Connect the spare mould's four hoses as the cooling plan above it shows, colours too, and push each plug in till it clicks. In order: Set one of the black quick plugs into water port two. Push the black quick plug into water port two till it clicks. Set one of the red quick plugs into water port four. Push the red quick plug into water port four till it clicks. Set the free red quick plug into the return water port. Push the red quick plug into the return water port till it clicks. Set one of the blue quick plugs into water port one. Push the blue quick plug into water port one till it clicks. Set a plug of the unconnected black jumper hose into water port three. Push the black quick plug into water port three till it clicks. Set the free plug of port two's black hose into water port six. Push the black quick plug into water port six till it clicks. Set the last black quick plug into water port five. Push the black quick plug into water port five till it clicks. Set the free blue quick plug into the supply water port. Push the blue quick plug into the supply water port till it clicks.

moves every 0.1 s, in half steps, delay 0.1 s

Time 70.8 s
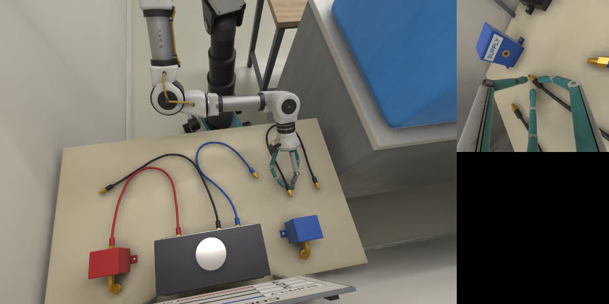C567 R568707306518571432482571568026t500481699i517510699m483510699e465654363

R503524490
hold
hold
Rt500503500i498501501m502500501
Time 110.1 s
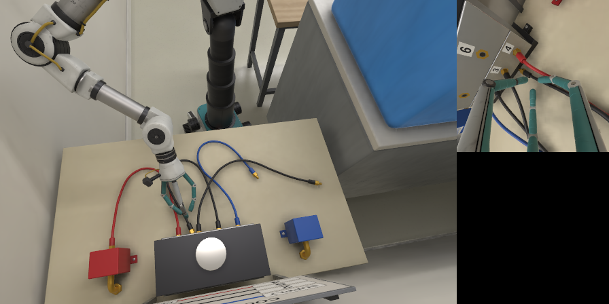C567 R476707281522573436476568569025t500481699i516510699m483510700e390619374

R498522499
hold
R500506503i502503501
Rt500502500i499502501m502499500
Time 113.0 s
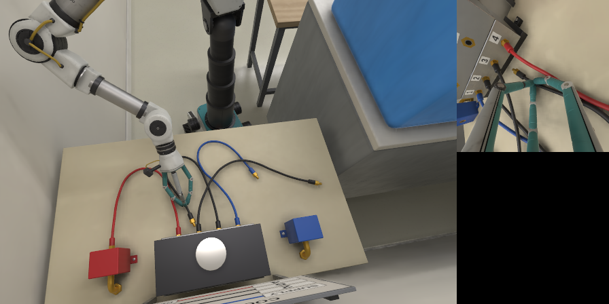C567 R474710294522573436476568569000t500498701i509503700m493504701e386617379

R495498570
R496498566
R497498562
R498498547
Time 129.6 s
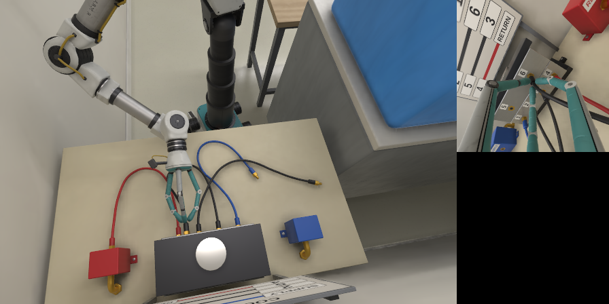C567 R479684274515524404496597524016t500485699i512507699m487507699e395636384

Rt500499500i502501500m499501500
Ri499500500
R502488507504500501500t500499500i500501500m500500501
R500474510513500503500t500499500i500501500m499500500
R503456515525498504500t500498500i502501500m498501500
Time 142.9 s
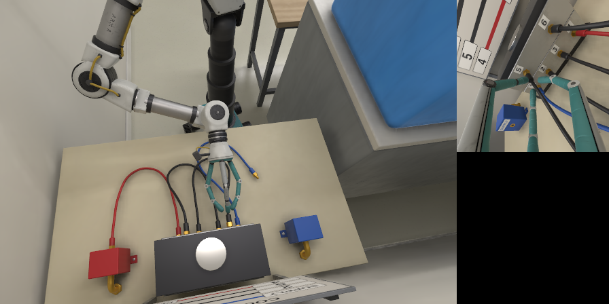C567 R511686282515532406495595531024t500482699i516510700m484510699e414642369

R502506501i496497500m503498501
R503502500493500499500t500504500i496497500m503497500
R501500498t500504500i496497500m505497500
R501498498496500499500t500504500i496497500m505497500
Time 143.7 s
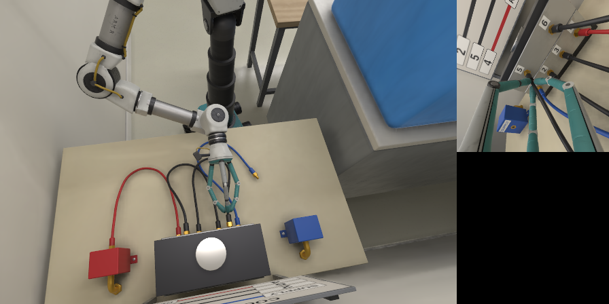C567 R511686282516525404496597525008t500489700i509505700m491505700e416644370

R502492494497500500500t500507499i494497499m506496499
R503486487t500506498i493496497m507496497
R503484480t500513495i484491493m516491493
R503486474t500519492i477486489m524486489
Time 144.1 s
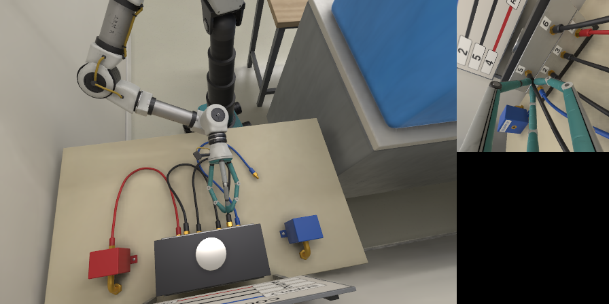C567 R511685282516524404496597524005t500491700i508505700m492505700e416644369

R502488466t500520492i475485488m526485488
R500490459
R499490453
R499488450
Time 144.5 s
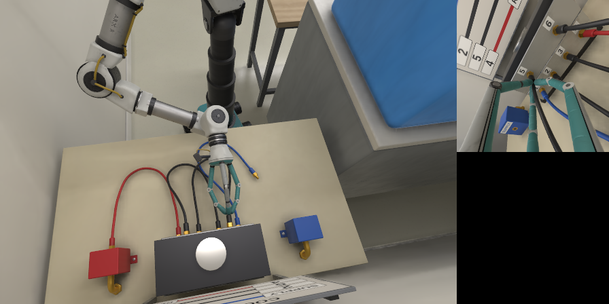C567 R511684279516524404496597524004t500494699i507505699m491505700e416643368

R501490460
Rt500512496i481488493m521486492
R502494463t500506499i487492496m514490496
Rt500504499i489493497m513490497
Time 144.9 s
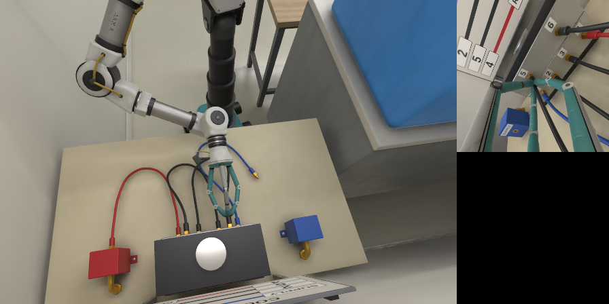C567 R511684278517525405496597524003t500496698i507505699m492508699e416643368

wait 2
Rt500505498i487492496m514489496
Rt500507498i486491495m515488495
Ri484490495m516488495
Rt500509497i483490494m518487494
Rt500510496i482489493m519486493
Rt500511496i480488493m520485493
R503496471t500512496i479487492m522485492
R501496483m521485492
R502496494t500511496i480488493m520486493
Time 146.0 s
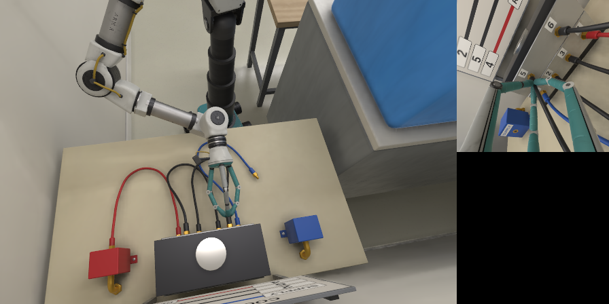C567 R511684278516525405496597524003t500496698i507505699m492507699e416643368

R500496503t500510496i481489493m519486493
R502496504t500508497i484490494m517488494
R502496501t500500499i493496497m508493497
Rt500491501i503503500m497500500
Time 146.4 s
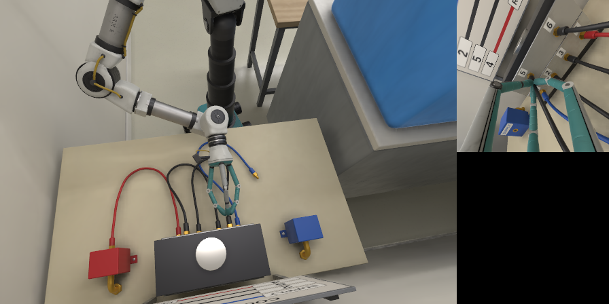C567 R511684279516524404496597524003t500495698i508504699m492506699e416643369

Rt500489501i507505500m493502500
Rt500489501i507506500m493503500
Rt500496500m495502500
Rt500499500i502501500m499501500
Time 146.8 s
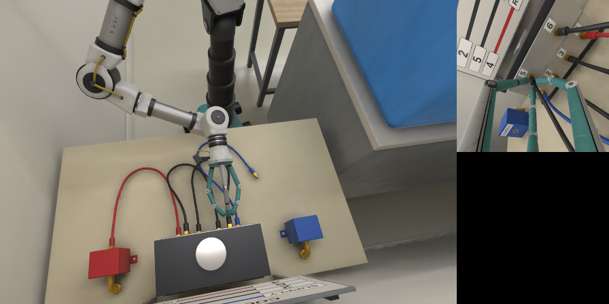C567 R511684278516524404496597524021t500483699i515509699m485508699e416643369

hold
R501490506504500501500t500499500
R500478510513500503500
R500460516525500504500t500498500i501501500m498501500
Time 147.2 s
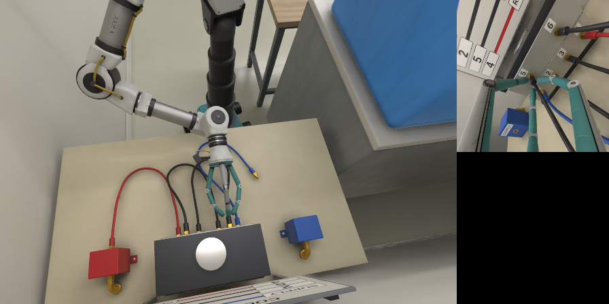C567 R511683279516525404496597525023t500482699i516509699m485509699e415643368

R501448527533498506500
R508446547538492507500
R519456575538484510500i501500500
R529470601534474512500
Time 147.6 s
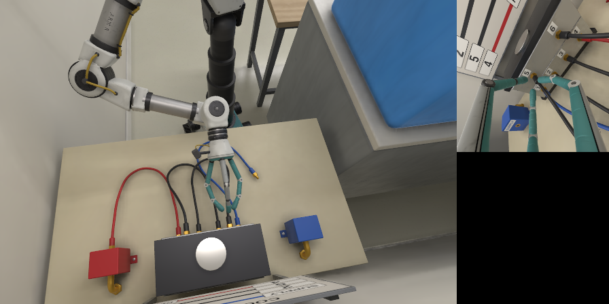C567 R511677284517542411492591541026t500480699i517510699m483510699e412637366

R536484618530468511500
R539492627525464510500
R540496629522464510500
R542498629521464509500
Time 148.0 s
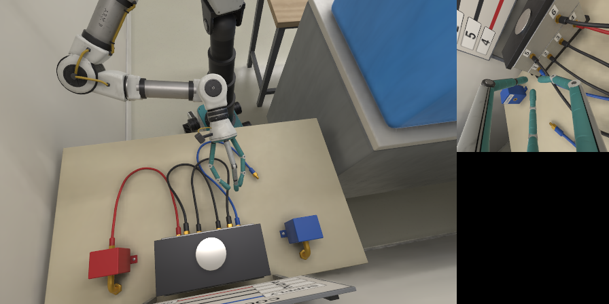C567 R517676302528557423479582553027t500480699i517510699m483510699e408633366

R544500628521464509500
R544512618519464508500
R539532601518468507500
R535556572515476507500
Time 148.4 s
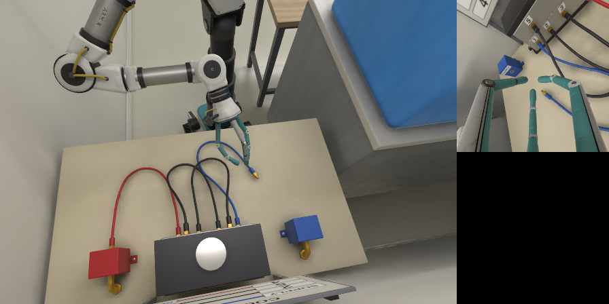C567 R525678323539566436464575556027t500480699i517510699m483510699e408634366

R527574540
R521584512506492502500
R517588498
R512582492
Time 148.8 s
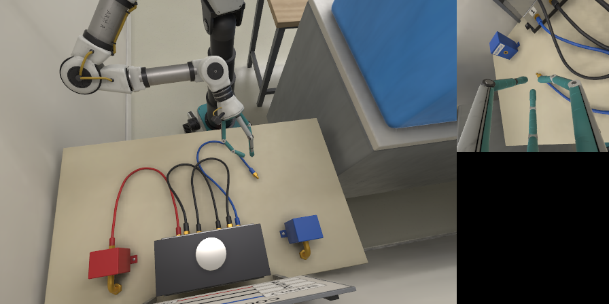C567 R529690330542571443457571556027t500480699i517510699m483510699e410637368

R509572492
R508552493
R505530497
hold
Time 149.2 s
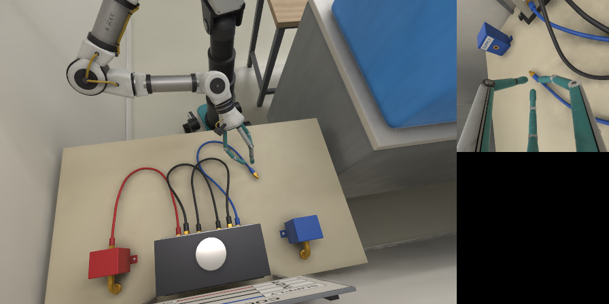C567 R531700328543571444457571556027t500480699i517510699m483510699e411640369

hold
hold
hold
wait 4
R512508489500502500500
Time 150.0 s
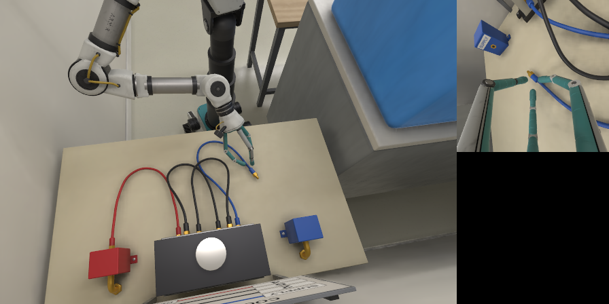C567 R531702328543571444457571556027t500480699i517510699m483510699e411640370

R523518475
R530530463500504500500
R532536464
R523536472
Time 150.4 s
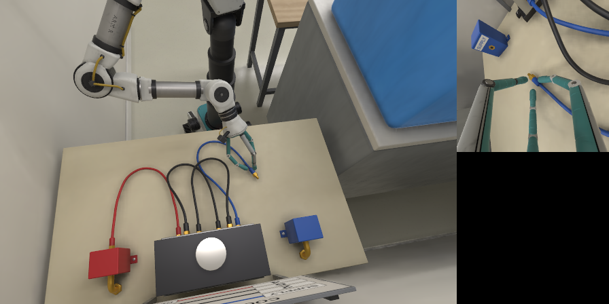C567 R535706323542571443458571557027t500480699i517510699m483510699e415643369

R517534483
R509524492
hold
Ri500502501
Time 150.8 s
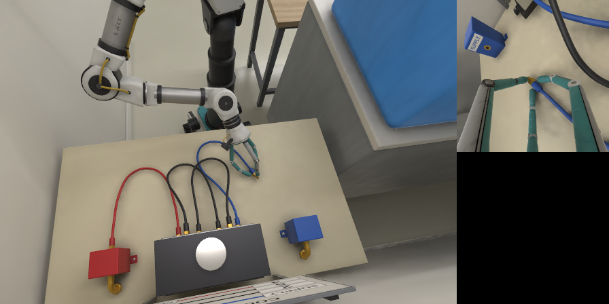C567 R537710320542571443459571557024t500480699i517507698m484508698e418645368

Rt500502500i499502501m501501501
Rt500504500i497501501m503500501
Rt500504500i497501501
Rt500504500i496501501m504500501
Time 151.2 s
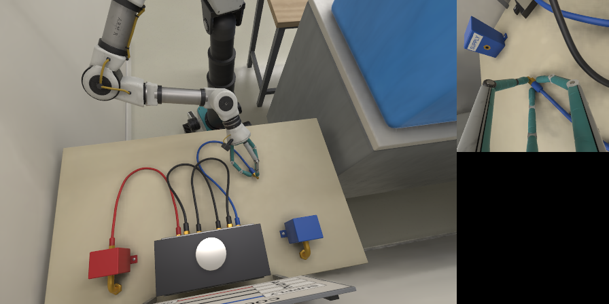C567 R537710320542571443459571557018t500484699i514505699m486505699e418645368

Rt500499500i496501501m504500501
Rt500501500i499502500m501502500
Rt500504498i495500498m504500498
Rt500504499
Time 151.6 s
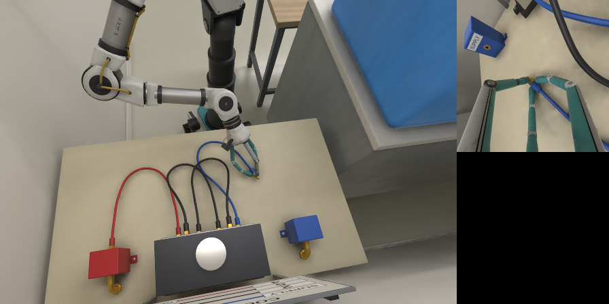C567 R537711320542571443459571557016t500485699i513505699m487505699e418645369

Rm505500499
Rm504500499
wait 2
R500478503499502502500
R506454499499504502500
R528434484497512500500
R555432470496522499500m505499499
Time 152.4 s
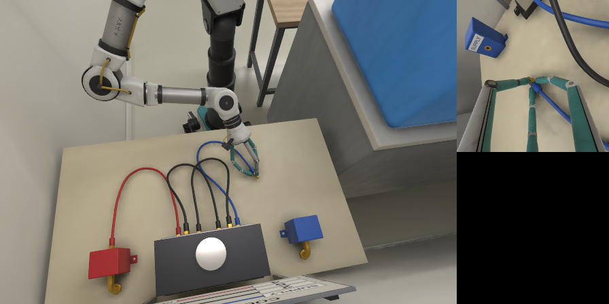C567 R537707320541570442459571557015t500486699i513506699m487506699e419644367

R583450451494532498500
R602470441494540498500
R612484434493544497500
R614492432493546497500
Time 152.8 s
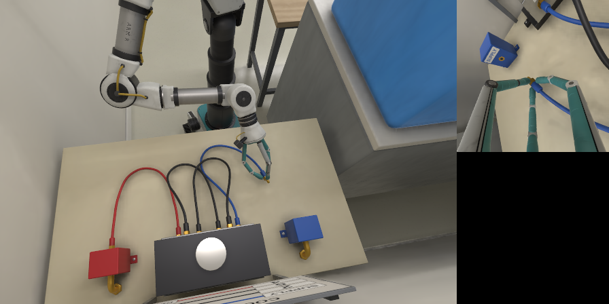C567 R549700311531568434470573562015t500486699i513506699m488506699e441652364

R608494430493542497500
R595494430494538498500
R571496434494528498500
R547496438
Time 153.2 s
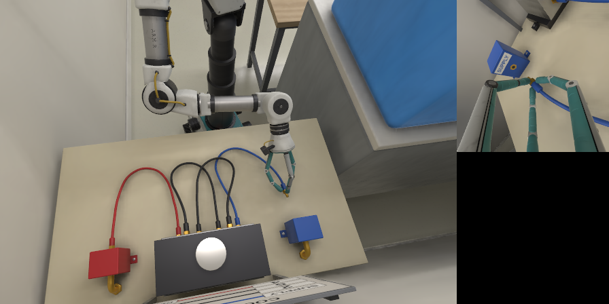C567 R565699299516566426486575564015t500487699i513506699m488506699e466655364

R525496443i495499499
R512496450
R508496468500500500500
R504498483
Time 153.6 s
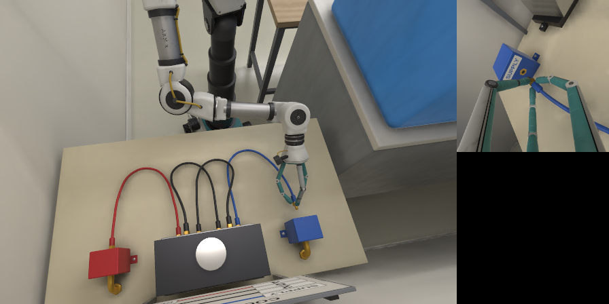C567 R569699289512564425489576564015t500487699i513506699m488506699e472652362

hold
R502496501
hold
hold
hold
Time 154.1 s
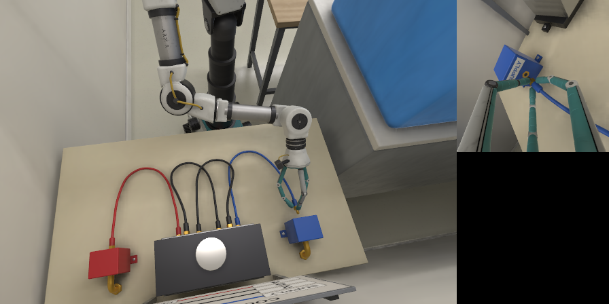C567 R569699288512565425489576564015t500487699i513506699m488506699e472652361

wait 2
R502500491t500502500i492498498m508497498
R502504481t500502499m508497497
R504504475i491498497
R503502477500502500500m508497497
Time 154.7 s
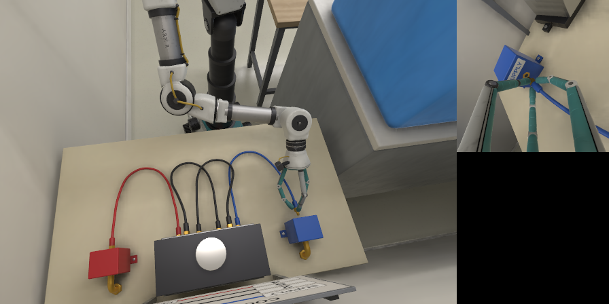C567 R570700285512565425489576564014t500487698i513506699m488506699e473651361

R505498481503502500500
R505494484507502501500t500501500i493499498m507498498
R504494483
R502494481504502501500i492499498
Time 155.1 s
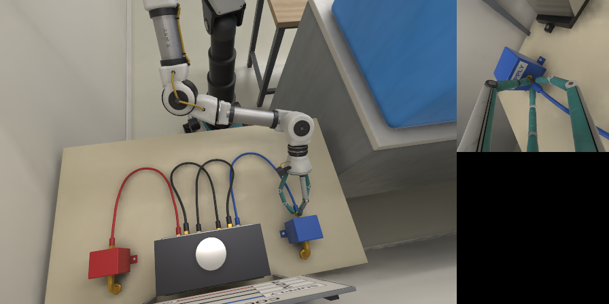C567 R570700282512567426490575566014t500488698i513507699m488507699e475650360

R500496484i493498498
hold
Rm507495498
Ri493496498
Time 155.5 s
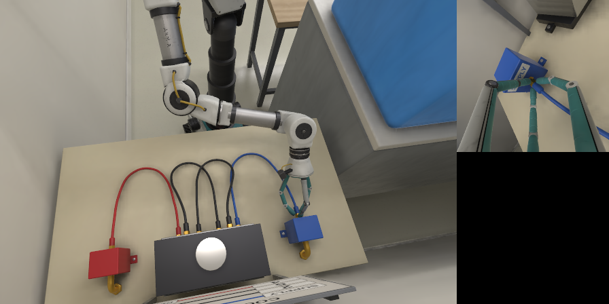C567 R570700281511568427490574567015t500488698i512508699m488508699e475650359

R499498494
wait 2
R500498500i495497498m505496498
R499498507497500500500i498499499m502499499
R499502517486500499500t500499500i501500500m499500500
R496506530474500497500t500498500i501501500m499501500
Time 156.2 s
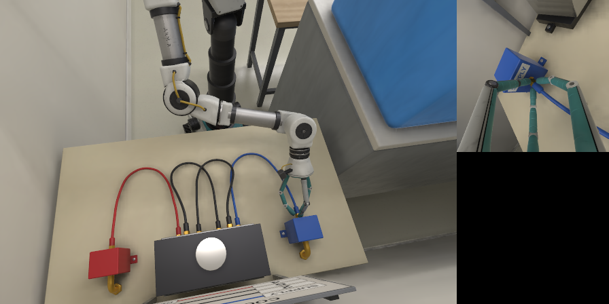C567 R570700281511566426490575565016t500488698i513508699m487509699e475650360

R495510545465500495500t500497500i502501500m499501500
R493510553461500494500m499502500
R492512558461498494500i501501500m499501500
R493514556461498494500t500498500m499500500
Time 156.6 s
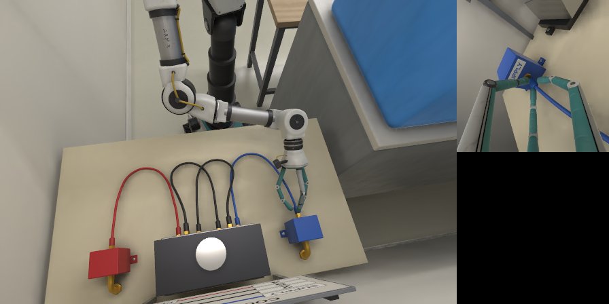C567 R569700288513550415492586550021t500485698i515509699m485510699e472655365

R495514542461498494500t500497501i501500500m499500500
R499514527461498494500t500497501
R501512511471498495500m499500500
R503510505483498496500t500501500i499499500m502498500
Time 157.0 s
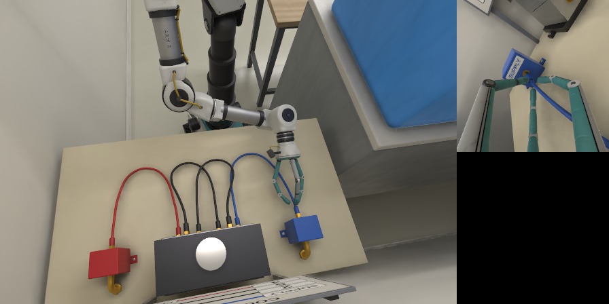C567 R569702292515532406495595531024t500482699i516509699m484510699e471658369

R502506501491500498500t500504500i497498500m503497500
R501502498493500499500m504497500
Rt500504500i497498500m504498500
R501498498496500499500t500504500i497498500m504498500
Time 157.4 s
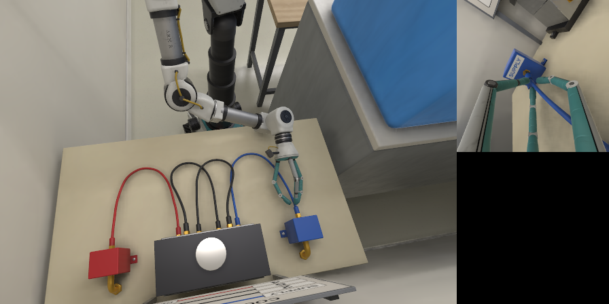C567 R569702292515527405496596527015t500486699i513507699m488507699e472658370

Rt500504500i497498500m504498500
R502498501496500499500t500504500i497498500m504498500
R502500501t500504500i497498500m504498500
Rt500505500i497498500m504498500
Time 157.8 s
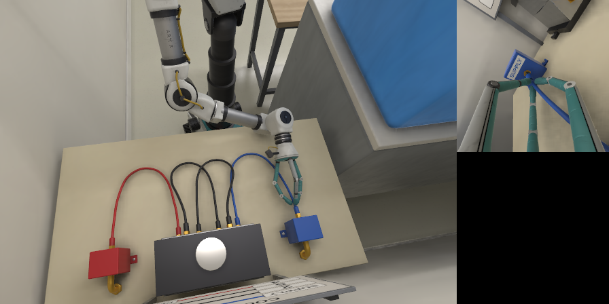C567 R569702291515525404496597525008t500489700i510506699m492505700e472659370

R501494496497500500500t500505500i496498500m504497500
R503486490t500501500m505497500
R502484481t500501499i495497499m506496499e501490483
R501486473t500504499i497498499m504497499
